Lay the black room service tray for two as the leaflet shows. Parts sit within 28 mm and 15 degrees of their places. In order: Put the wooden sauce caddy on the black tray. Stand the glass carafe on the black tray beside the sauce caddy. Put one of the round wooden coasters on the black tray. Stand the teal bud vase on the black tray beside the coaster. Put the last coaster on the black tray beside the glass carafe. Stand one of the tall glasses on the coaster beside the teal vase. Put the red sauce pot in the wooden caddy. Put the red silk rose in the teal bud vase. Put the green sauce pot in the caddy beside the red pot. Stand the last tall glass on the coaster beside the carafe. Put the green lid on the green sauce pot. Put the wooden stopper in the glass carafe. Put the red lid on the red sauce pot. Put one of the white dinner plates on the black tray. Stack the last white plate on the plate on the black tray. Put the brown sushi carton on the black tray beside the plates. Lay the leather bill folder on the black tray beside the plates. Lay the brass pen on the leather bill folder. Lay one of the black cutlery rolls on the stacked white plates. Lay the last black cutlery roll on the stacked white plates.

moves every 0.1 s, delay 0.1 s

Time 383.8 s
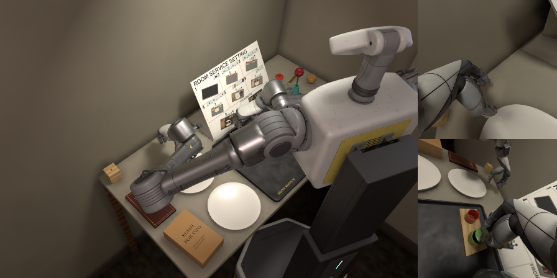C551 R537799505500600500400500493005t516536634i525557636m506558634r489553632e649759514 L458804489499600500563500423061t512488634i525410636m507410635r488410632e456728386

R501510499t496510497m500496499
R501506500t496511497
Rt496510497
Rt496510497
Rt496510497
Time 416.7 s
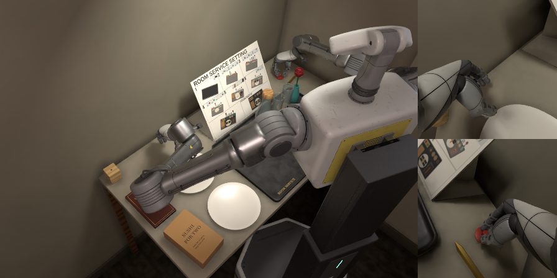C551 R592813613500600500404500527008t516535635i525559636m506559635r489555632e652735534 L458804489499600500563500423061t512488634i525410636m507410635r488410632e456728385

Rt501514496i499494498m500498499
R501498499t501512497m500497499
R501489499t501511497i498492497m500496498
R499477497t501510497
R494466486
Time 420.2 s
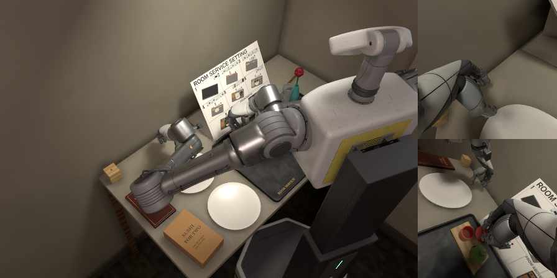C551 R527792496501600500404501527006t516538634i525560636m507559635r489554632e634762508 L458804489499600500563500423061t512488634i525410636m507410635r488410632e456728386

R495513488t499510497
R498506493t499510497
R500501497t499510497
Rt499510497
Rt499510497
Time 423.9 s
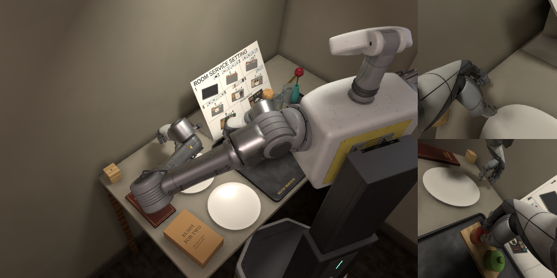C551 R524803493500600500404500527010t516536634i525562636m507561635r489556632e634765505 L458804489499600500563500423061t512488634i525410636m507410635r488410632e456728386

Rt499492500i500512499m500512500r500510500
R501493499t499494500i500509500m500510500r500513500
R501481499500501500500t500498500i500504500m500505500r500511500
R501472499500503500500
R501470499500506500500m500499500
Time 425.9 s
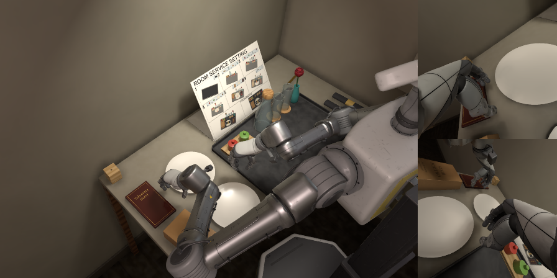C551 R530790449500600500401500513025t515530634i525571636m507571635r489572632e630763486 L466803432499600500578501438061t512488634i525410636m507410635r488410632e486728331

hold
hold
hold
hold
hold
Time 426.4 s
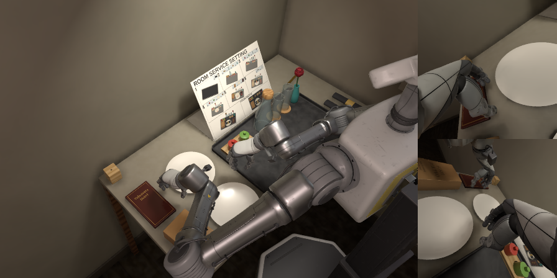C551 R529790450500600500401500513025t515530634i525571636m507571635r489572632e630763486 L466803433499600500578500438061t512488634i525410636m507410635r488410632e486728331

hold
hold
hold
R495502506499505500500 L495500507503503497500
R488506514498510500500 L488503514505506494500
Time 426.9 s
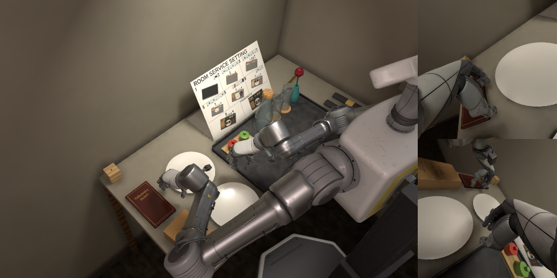C551 R528791451501600499401501516025t515530634i525571636m507571635r489572632e630763486 L465804434501600501577500437061t512488634i525410636m507410635r488410632e485728332

R481510521497515501500 L484504518506508493500
R477512525496517501500 L484503518506508493500
R476512526496518502500 L487502515506507494500
R476512526496519502500 L490501511505505495500
R477512525497519502500e483498488 L495500506
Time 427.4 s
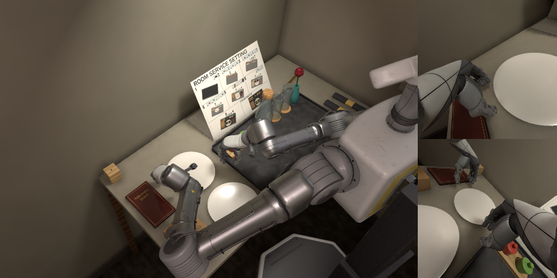C551 R516797464498600492410502544025t515530634i525571636m507571635r489572632e624764479 L458806443514599509569497427061t512488634i525410636m507410635r488410632e482725337

R477511525497518503500e481491496
R478511525497518503500e480485505
R479510524497517503500e479481510
R481509521498515503500e480482509
R484508517498513503500e482483506
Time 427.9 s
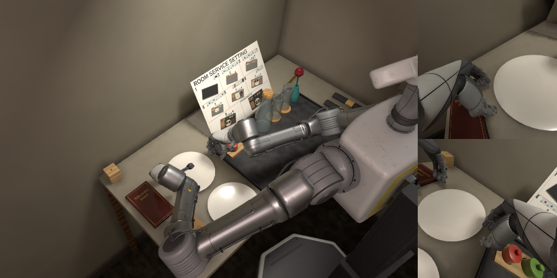C551 R504804476492599487428503569025t515530634i525571636m507571635r489572632e615758481 L457806444514598510568498427061t512488634i525410636m507410635r488410632e482726337

R488506514499511502500e484485505
R491504511499508502500e487486505
R496502506e492491503
hold
hold
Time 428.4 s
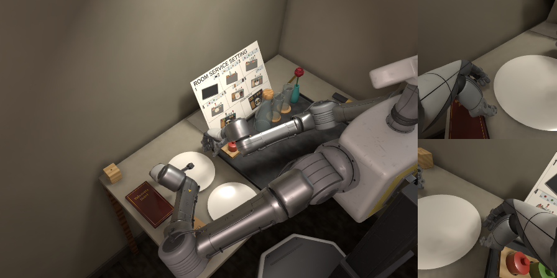C551 R499806481488598487436503577025t515530634i525571636m507571635r489572632e610752483 L457806443514598510568498427061t512488634i525410636m507410635r488410632e482725337

hold
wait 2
Lt500503500i499497500m499505499r500501499
Lt498509501i496490501m498522489r499517495
Lt497517500i493483500m499536469r499539477
Lt497518499i493482498m501535454r500542456
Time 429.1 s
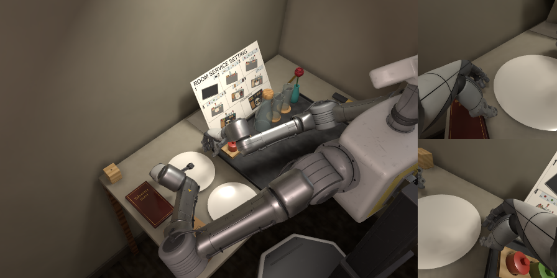C551 R499806481488598487436502577025t515530634i525571636m507571635r489572632e610752483 L457806443514598510568498427065t511497635i521399637m505434622r487430624e482725337

Lt498513498m502518461r502528452
Lm501506477r502510467
Lm500501491r501502486
Lr501500494
Lr500499496
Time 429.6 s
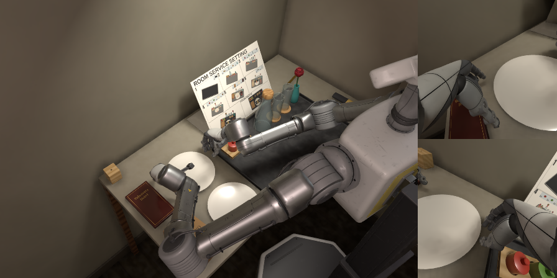C551 R499806481488598487436502577025t515530634i525571636m507571635r489572632e610752483 L457806443514598510568498427073t509510633i517388634m506453581r489458575e482725337

Rt499496501i499506502m500496498r500499499
Rt497484502i497519503m499483485r499487492
Rt495470501i494532501m499475464r499475474
Rt495466498i493533497m500481453r500473453
Rt496475496i494522495m501493466r500487454
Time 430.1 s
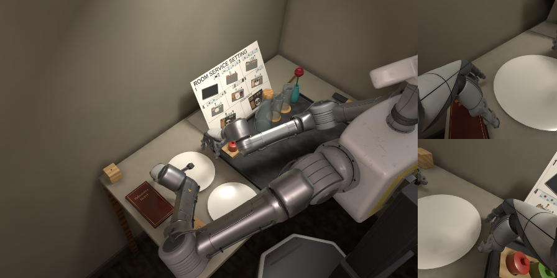C551 R499806481488598487436502577056t510502636i520603637m506546599r488546604e610752483 L457806443514598510568498427073t509510633i517388634m506453581r489457572e482725337

Rm501501482r500496472
Rm501501493r501501488
Rr501500494
Rt501505501i500501500 Lt501496501i500501501
R501501499t501508501i500497500e496497501 L502500500t501492501i499505501
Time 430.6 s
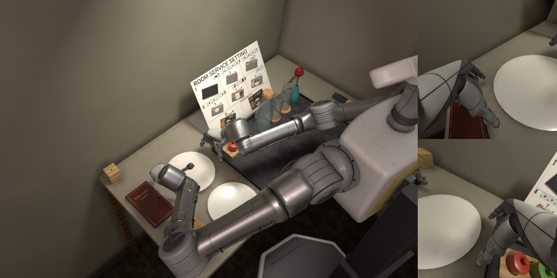C551 R499806481488598487436502577070t509491633i516608636m507547580r489543572e610752483 L457806443514598510568498427073t509509633i517388634m506453581r489457572e482725337

R501503499t502511501i500494500e496495503 L502502500t502490501i500508501
R501503500500501500500t502511500i500491499e496494504 L501503500t502489500i500509500
R502503500t502510500i500491500e496494503 L501503499t502490500i500505499
R502503500t501504500i500496500e496494503 L502503499t501497499i500504498
R501503500t501503500i500496500e496494503 L502503499500501500500t501497500i500501499
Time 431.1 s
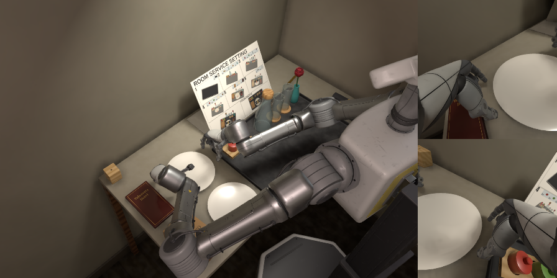C551 R499808481488598487437502577049t511506634i517597636m507547580r489543571e609750485 L457808443514598510568498427051t511494634i516402636m506453581r489457572e483727338

R501502499t500503500i500497500e495494504 L502503500t500498500i500503500
R501502500t500508500i500492500m500500497r500500497e496494503 L501502500500500500500t500497500
R502502500t500501500i499499500m500501500r500501500e497496501 L501502500t500493500i500507500m500500498r500500498
R502503500i500501500m500500501r500500501e497497499 L501502499t500499500i500502500m500500499r500500499
R502508499e496496500 L502508499t500498500i500502500
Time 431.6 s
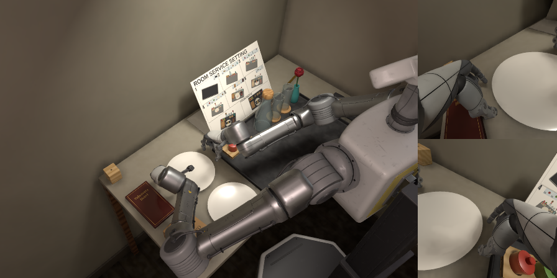C551 R499810480488598487437502577044t512510634i516593636m507547580r489544571e609748487 L457810444514598510568497427043t512489634i516407636m506453579r489457570e483728338

R501513499i500501500e494494500 L502513499t500503500i500499500m500500501r500500501
R501514500e494495500 L502514500
R500511500e494495499 L501510501
R498505497e491494497 L505505503
R495500494e489493495 L508500505
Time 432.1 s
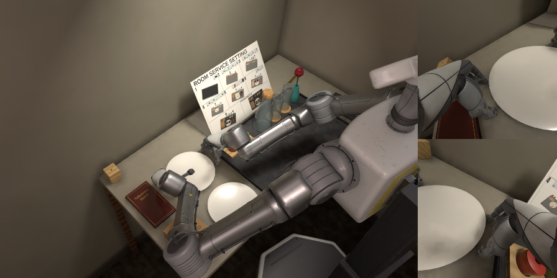C551 R499816480488598487437502577045t512509634i516594635m507547580r489543572e606745487 L458816444514598510568497427046t512492634i516406636m506453580r489457571e485733339

R494499492e488493494 L509499506
R494499493e488492495 L508499506
R495499495e489492496 L507499505
R496499494i501500500e491493496 L507499505
R497499494e493496496 L507499505i501502500
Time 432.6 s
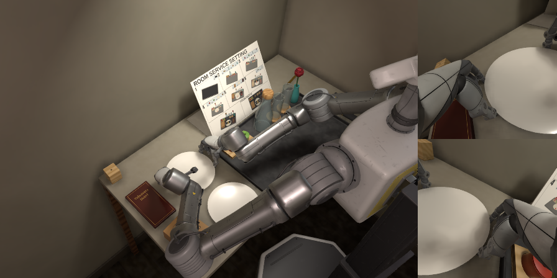C551 R496816478488599488437502578048t511505634i515594635m507547580r489543572e602742487 L460816446514599509568498427048t511493634i514406635m506453580r489457571e485735341

R498497494t500504500i502496500m500500499r500500499e495498496 L506497504t500494500i502506500m500500499r500500499
R498489494t500509500i502491500m500500497r500500497e498500497 L506489504t501489500i503511500m500500496r500500497
R501481494t501514500i503487500m500500496e500499502 L508481504t501486500i503513500
R515479492499501500500t501514500r500500497 L521478503501502499500t501488500i503510500m500500497r500500497
R530481490499503501500t501512500i503491500m500500497r500500497 L536481503501503499500t500491500i502507501m500500497r500500497
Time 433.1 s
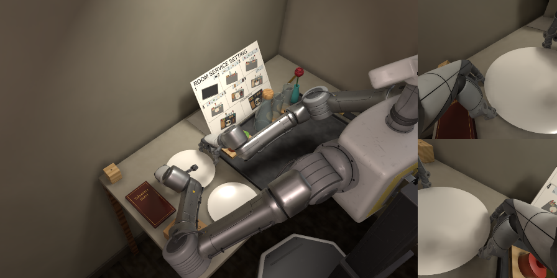C551 R498812478489599488437502578046t511507634i514591635m507547577r489543569e605741490 L462811446514599509568497426045t512492634i514408635m506453576r489457568e484731339

R539482489499504501500t500509500i502495500m500500497r500500497 L544483504501504500500t500494500i502505501m500500497r500500497
R541481490499504501500t500507500i502497500m500500497r500500497e526504519 L546482505501504500500t500495500i502504501m500500497r500500497e501500498
R541482491499504500500t500506500m500500497r500501498e525502518 L545481506501504499500t500494500i503506500r500499498e500499500
R540482492499504500500t500505500i502498501m500501499 L545482506501504498500t500489500i503511500m500500498
R540483493499504500500t500504500m500501501r500501501 L545483507501505498500t501487500i504512500m500500497r500499498
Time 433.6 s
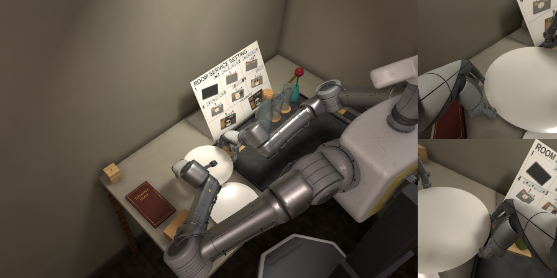C551 R520804476487598489443502582047t511507634i514593635m507547573r489544565e621744501 L482803447514599508562498422046t512493634i514407635m506453573r489456564e485731336

R541482494499504500500i502498501m500500502r500500502 L546483508500505499500t501487500i503511500r500499498
R541484496500504500500t500505500i502495500m500500503r500500502e525502512 L547484510500504499500t500490500i503509501m500499497r500499497
R541486498500504500500t501510500i503491500m500500501e525501512 L548486511501504499500t500492500i503507501
R542488499499504500500t501514500i504487500m500500497r500501498e527502510 L547489512501505499500t500494500i503505501m501500500r500499500
R542491500499505500500t501513500i504489500r500500497e530504508 L547491514501505499500t500490500i503509500
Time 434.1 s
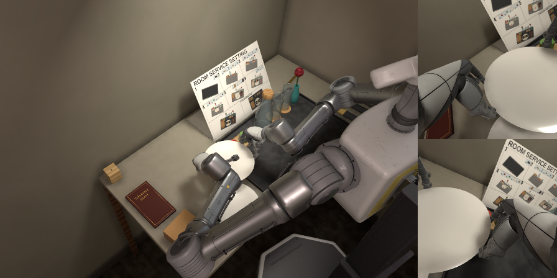C551 R543797476486599490449502586046t512508634i513593635m507547574r489545566e637746508 L502797450515599507556498417047t512492634i513407635m507452569r489454561e486736340

R542495501499505500500t500509500i503492501m500500497r500501497e531504506 L548494515501505499500t501487500i504512500r500499500
R542498502499505500500t500507500i503494501m500501497r500501497e533504505 L548498515501505499500t501487500m500499499
R541501504500504500500t500505500i503496501m500501499r500501499e534504504 L548501517501505499500t501487499r500500499
R540504505500504500500t500505500m500500501r500500501e535503503 L548504518500504498500t500487499
R539506506499505500500t500509500i503491500e537502502 L547506519500504498500t500487499i503512500m500500499r500500499
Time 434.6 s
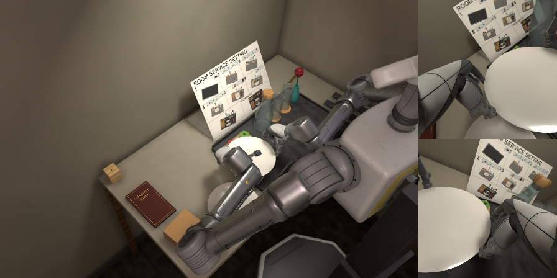C551 R566798480486599491456502590047t512507634i513594635m507548571r489546563e657747512 L523797457515599506550497413046t512492634i514408635m507451569r489454561e492749351

R539507508499505501500t501513500i504488500m500500499r500500499e538500501 L546507520501505499500t500488500i503511500
R538507509500504501500t501513500i504487500e539498501 L546507521501505499500t500490500i503509500
R538507510500504501500t500512500i503490500m500500497r500501497e539496500 L546507522501505499500t500492500i503507500
R537507511500505501500t500509500i503493501m500500498e539494499 L545507523501505499500t500493500i503506500m500500501r500500501
R536508512499505501500t500507500i503495501r499500500e538492498 L544507524501504499500t500493500i503506500m500501502r500501502
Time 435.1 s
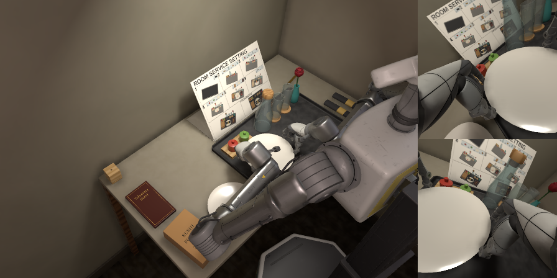C551 R587803486485599492463502593046t512508634i513592635m507548569r489546561e679745512 L543802467516599504542497409047t512492634i513407635m507451568r489454561e501761365

R535507513499504500500t500505500i503496501m500500502r500499502e538489498 L544507525501504499500t500493500i503506501
R535507515500504501500t500507500i503494500m500500503r500499503e537487497 L543507526501505499500t500493500m500501502
R534507516500504501500t501512500i504489500m500500502r500500501e536485497 L543507527501505499500t500493500r500500501
R533507516500504501500t501513500i504487500m500500499r500500499e534484496 L542507527501504499500t501489500i504510500
R532506517500505501500t501513499m500500498r500501498e533483496 L541507528501504499500t501487500i504512500m500499499r500500499
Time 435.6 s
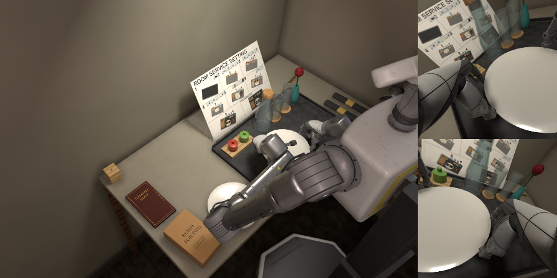C551 R607808495485599493470503595046t512508634i513593635m507548571r489546563e700737511 L561807480516599503535497406046t512493634i513407635m507453571r489454563e511769382

R529506517500504501500t500511499i503490500m500501498r500501498 L539507527501504498500t501486500m500499498r500499498
R521508513500503501500t500509500i503492501m500501498 L532508522501503498500t500487500i503510500
R513509508500502501500t500506500i503494500m500500499 L524509515501502499500t500490499i503508500m500500498
R503510503t500505500i503496500m500499501r500499501 L515511507t500491499i503507500m500500499
R497510499t500505500m500499503r500499503 L509511502501501499500t500492500i503506501e505501504
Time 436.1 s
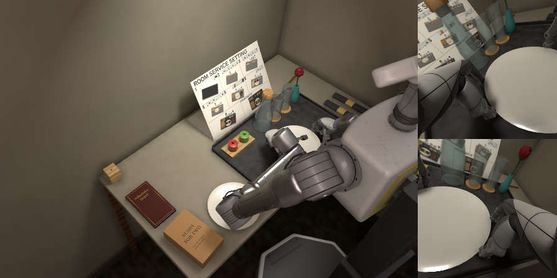C551 R619813503484599493475503597046t512508634i513593635m507548568r489546561e711732508 L573813489516599502531497405046t512492634i514408635m507452568r489453561e520773393

R494506497t500505500m500499504r500499503 L506507500t500494500i503504500m500500502r500501501
Rt500504500i503497501r500499503 Lt500495500i503504500m500501503r500501502
Rt500503500m500500503r500499502 Lt500494500i503505500m500501504r500501503
R494499497i503498501m500500503r500499503 Lt500494500i503505501
Rt500503500 L505499500t500495500i503504501r500501502
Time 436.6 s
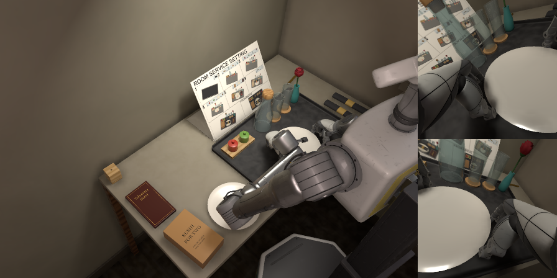C551 R620815503484599494475502597047t512507634i513593635m507547574r489545565e711733507 L573815489516599503531498405046t512493634i513407635m507453572r489455564e520772393

R497499498t500501500i503500500m500500503r500499503 L502499499t500497500i503502501m500500503r500501503
R501499499t500498500i503503500m500500504r500499503 L498499498t500501500i503498500m499500506r500501505
R506499501t500496500i503505500m500500505r500499504 L494499497t499504500i502495500m499500507r500501506
R509497502e506490502 L491497496i502495500r500501505
R507486501i501505500 L492486497i501496500
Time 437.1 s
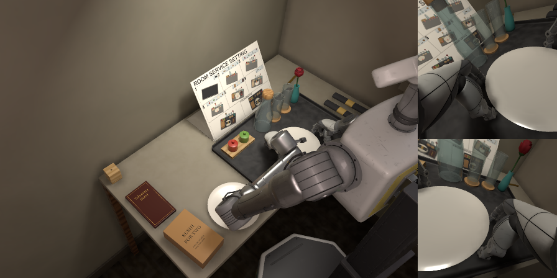C551 R622815503484598493475502597052t511504634i516598635m507547580r489543571e714731507 L571815488517599503531497405051t511496634i516402635m506453579r489457571e518772391

R500476497i500502500 L494476495m500500501
R485477486500498500500 L486480482500497500500
R470486475500495500500i500499500e473517507 L473492466500495500500e482494466
R459490467500494499500e461526507 L465497456500494500500e478492454
R456492465500493499500e455530505 L463496453500494500500e478489450
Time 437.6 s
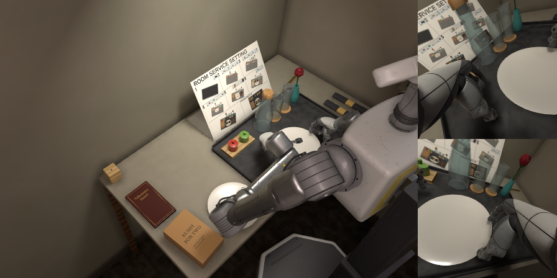C551 R612806495484598492470503595053t511504634i517599635m507547580r489543571e705735510 L561807477517599504536498407053t511497634i517401635m506453580r489457572e511769379

R456495464500493500500e453531502 L464496453500493500500e481487449
R457498464500493500500e451529499 L465495454500493500500e482483448
R458499464500493500500e449527496 L465495455499493500500e484479448
R458499465500493500500e449525494 L464496454499493500500e485475447
R457499465500493500500e449522491 L464498454500493500500e486471447
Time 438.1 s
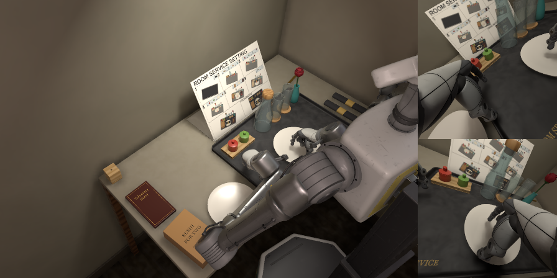C551 R589805477486598490458503591053t511504634i517599635m507547580r489543571e680750508 L542805454517598506547497412053t511497634i517401635m506453580r489457572e502760351

R457499465500493500500e448519489 L465500454500493500500
R457499465500493501500e449516487 L465500454500493500500
R458499465500494501500e450514485 L465501454500494500500
R458498466500494501500e450511484 L465501455500494501500
R459499465500493500500e452508482 L465501455500493501500
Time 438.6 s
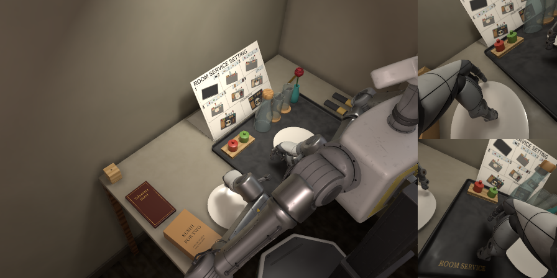C551 R566805459487598489448503585053t511504634i517599635m507547580r489543571e653758501 L523805430516598508557498418053t511497634i517401635m506453580r489457572e497739324

R460499466500493500500e455505481 L466500456499493500500
R462498468500494501500e458503481 L468500458499494500500
R467499473500495501500e465501483 L472500463500494501500
R472500477500495501500e471500485 L476500468500495501500
R478501482499496501500e478500487 L482500474500496501500
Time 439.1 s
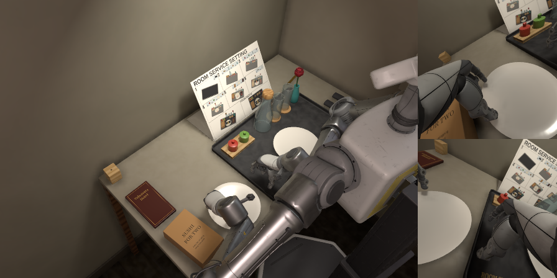C551 R547805443488599488439502579053t511504634i517599635m507547580r489543571e632760491 L506806409515598510566497425053t511497634i517401635m506453580r489457572e498718308

R485503486499497500500e484501490 L487500481500497500500
R492501492 L493499489
R498499497500499501500
R501499500
hold
